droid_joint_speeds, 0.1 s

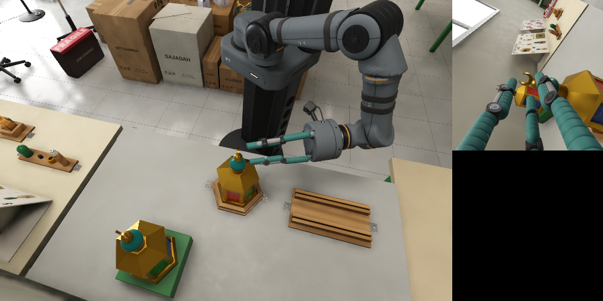R joints -58 -27 58 100 -99 119 -36, 412 335 230, 79 -60 -9, -58 -71 -40, 37. Torso joints 777. Base. Camera 681 537 718, -37 -42 -83, -73 69 -2

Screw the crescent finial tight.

[0.18, -0.31, -0.71, 0.59, 0.41, -0.72, -0.01, 0.71, 0.000, 0.000, 0.000, 0.00]
